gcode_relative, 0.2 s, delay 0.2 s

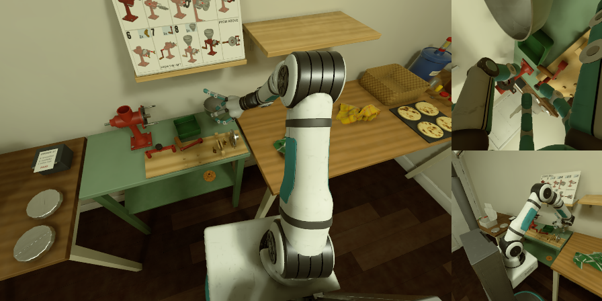R 694 108 160, 36 74 -57, -93 36 -13, 42, tips 0 -29 147, 112 -36 131, 17 24 147, -17 23 147, -111 -36 131. Base. Head -9 54. Camera 15 175 789, 58 -10 -81, -16 -99 0

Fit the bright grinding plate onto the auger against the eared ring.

G91 G1 X-21.8 Y-31.8 Z-10.1 A-1.3 B-4.0 C7.1 S42.0
